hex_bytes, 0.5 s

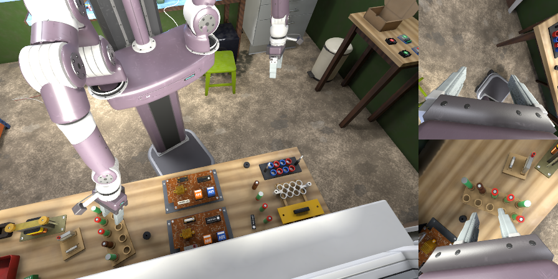R -331 731 141, -20 91 -36, -88 0 48, 44. L 310 680 791, 13 95 -27, -45 -19 -88, 94. Base. Camera 852, -1 86 51, 100 1 0

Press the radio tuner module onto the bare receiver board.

BDEBE09EB68D7FEB4288D7FE8047FE800800800000800800800
